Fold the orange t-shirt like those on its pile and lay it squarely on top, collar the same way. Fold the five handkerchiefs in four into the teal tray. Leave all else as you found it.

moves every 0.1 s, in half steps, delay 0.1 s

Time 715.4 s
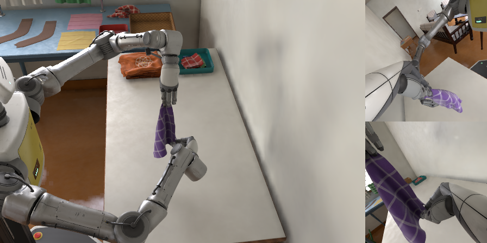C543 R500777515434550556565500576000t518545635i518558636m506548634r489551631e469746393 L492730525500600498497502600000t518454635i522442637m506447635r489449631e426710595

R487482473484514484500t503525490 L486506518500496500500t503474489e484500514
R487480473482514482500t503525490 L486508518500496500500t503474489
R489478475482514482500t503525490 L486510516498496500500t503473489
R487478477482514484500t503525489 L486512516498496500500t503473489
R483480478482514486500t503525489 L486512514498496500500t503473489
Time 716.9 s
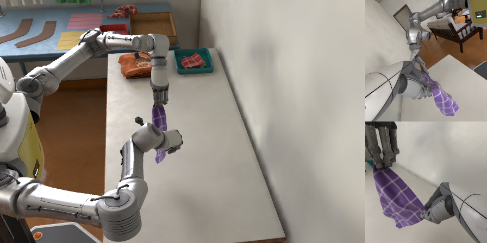C543 R493763497484593533590500543000t517544635i518558636m506548634r489551631e466702381 L483742538501600493485507599000t518454635i522442637m506447635r489449631e409716608

R485474492477514491500t503525489 L488520503498494500500t503474489
R485474492475514493500t503525489 L488520501t503474489
R483474494475514493500t503525489 L490520499498496498500t503474489
R483474496475514493500t503525489 L490520499498496498500t503474489
R485476496477512495500t503525489 L490518499498496500500t503474489
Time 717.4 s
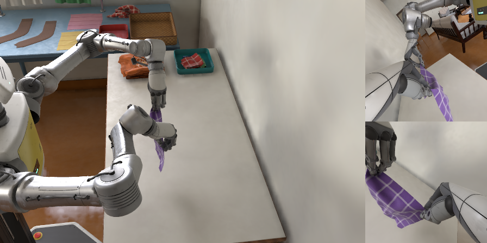C543 R490756494496599514595500530000t517544635i518558636m506548634r489551631e465689391 L480748539502600491481509598000t518454635i522442637m506447635r489449631e404718611

R487480496481510496500t503525489 L492514499498496500500t503474489
R492486497485506496500t503525489 L496510497t503474489
R496492497t503526489e496484521 Lt503474489
R498496498498502500500t503526489 Lt503474489
Rt503526489 Lt503474489
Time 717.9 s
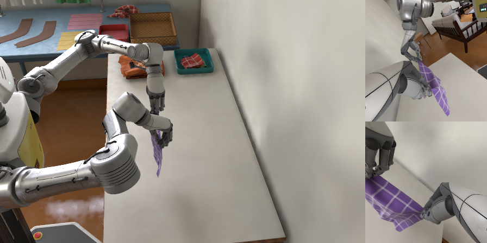C543 R488752493500600500597500522000t517544635i518558636m506548634r489551631e464680399 L479752539502599490479510597000t518454635i522442637m506447635r489449631e402720612

Rt503525489 Lt503474489
Rt503525489 Lt503474489
Rt503526489 Lt503474489
R498500498t503526489 Lt503474489
Rt503526489 Lt503474489
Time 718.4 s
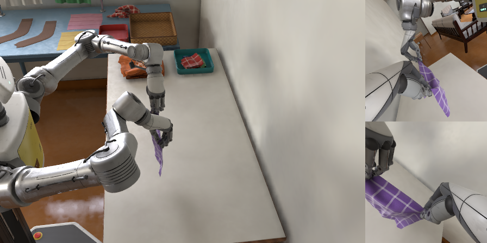C543 R488752494500600500598500522000t517544635i518558636m506548634r489551631e464680400 L479752539502599490479510597000t518454635i522442637m506447635r489449631e402720612

Rt503525489 L498498498t503474489
Rt503525489 Lt503474489
Rt503526489 Lt503474489
Rt503526489 Lt503474489
Rt503526489 Lt503474489
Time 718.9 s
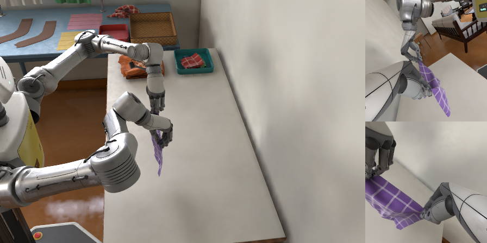C543 R488752494500600500598500522000t517544635i518558636m506548634r489551631e464680400 L479752539502599490479510597000t518454635i522442637m506447635r489449631e402720612

Rt503525489 Lt503474489
R490502497t503525489 L489502495502498500500t503474489
R479506494t503526489 L477508495t503474489
R467514494t503526489 L469514494502500500500t503474489
R463522492t503526489 L463520492504500500500t503474489
